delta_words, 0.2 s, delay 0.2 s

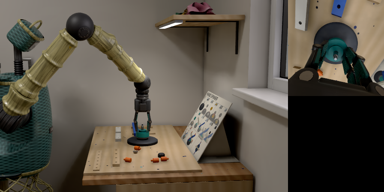R -10 427 1872, 0 100 0, 100 0 7, 50. Camera 519, 0 14 99, 100 1 0

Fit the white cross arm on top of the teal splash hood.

R left 26 up 51 away 27 tipaway 0
